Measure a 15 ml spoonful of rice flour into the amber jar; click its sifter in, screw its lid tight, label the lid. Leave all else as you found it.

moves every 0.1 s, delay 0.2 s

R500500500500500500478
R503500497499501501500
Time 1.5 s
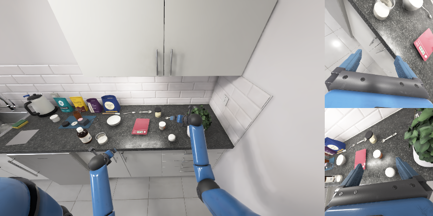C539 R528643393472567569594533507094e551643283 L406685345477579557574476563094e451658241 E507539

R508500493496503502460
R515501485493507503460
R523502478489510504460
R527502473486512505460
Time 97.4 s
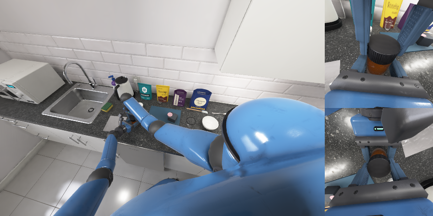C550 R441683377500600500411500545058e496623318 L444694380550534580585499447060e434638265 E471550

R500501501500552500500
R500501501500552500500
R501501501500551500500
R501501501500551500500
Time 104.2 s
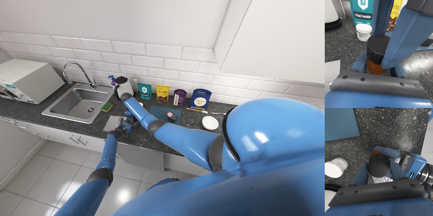C550 R441684377500600500474499403059e495622318 L444694380550534580585499447060e434638265 E471550

R500501501500553499500
R500501501501553499500
R500501501500553499500
R500500501500553500500
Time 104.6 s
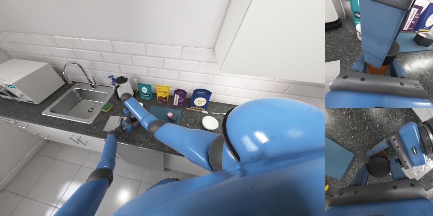C550 R441684377500600500418499443059e495622318 L444694380550534580585499447060e434638265 E471550

R500500501500553500500
R500500501500553499500
R500500501500553499500
R500500500500553499500
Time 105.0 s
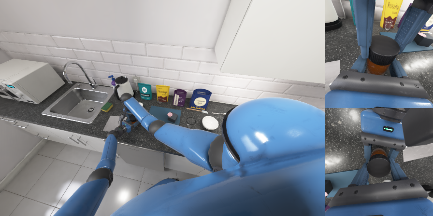C550 R441684377499600500404499528059e496622318 L444694380550534580585499447060e434638265 E471550

R500500500500553500500
R500500500500554500500
R500500501500555500500
R500500501500552500500
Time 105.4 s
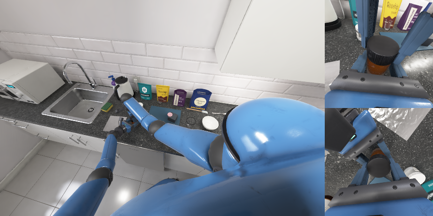C550 R441684377500600500452500588059e496622318 L444694380551534579584499446060e433638265 E471550

R498499498499533500500 L501500502500497501490
R498499498499515501500 L501500503500497500490
L501500502500497500490
L500500502
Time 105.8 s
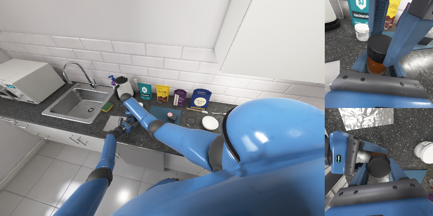C550 R442684377501600501504499600059e495622318 L444694380552534578583500445059e433638265 E471550

hold
hold
hold
hold
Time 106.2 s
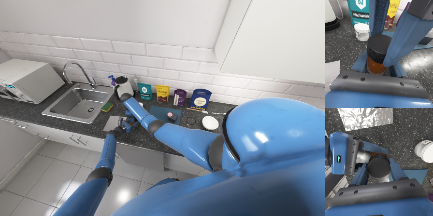C550 R442684377501600501506499600059e495622318 L444694380552535578583500444058e433638265 E471550

R498499499499523501500
R498500499499539501500
R498500498499530501500
L500500504
hold
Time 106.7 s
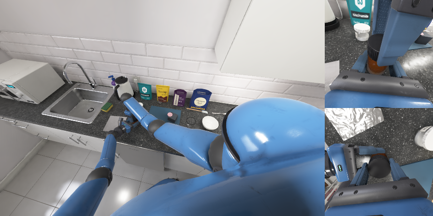C550 R441684377501600500535500594059e495622318 L444694379553534577582500443058e433638265 E471550

hold
hold
R500500499499503500519
R500500500499501500500
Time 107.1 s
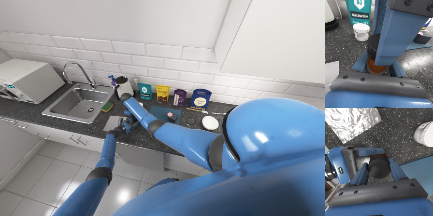C550 R441684377500600500538499592059e495622318 L444694379554534577582500443057e433637266 E471550

hold
R500499500500502500500
R500499500
hold
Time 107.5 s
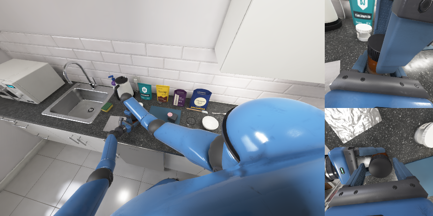C550 R441684377500600500537500593078e495621318 L444694380550535580585500447057e434638265 E471550

hold
R500494500
R500488501
R501482506503497501500
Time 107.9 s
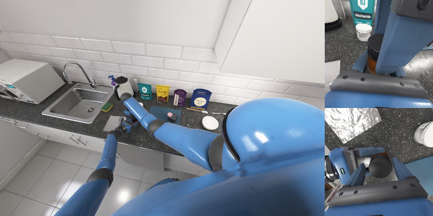C550 R441684377501600500538500593078e495621318 L444694380550535580585500447057e434638264 E471550

R502477514508494502500
R504476524513488501500
R506477532518483500500
R510477539522480498500
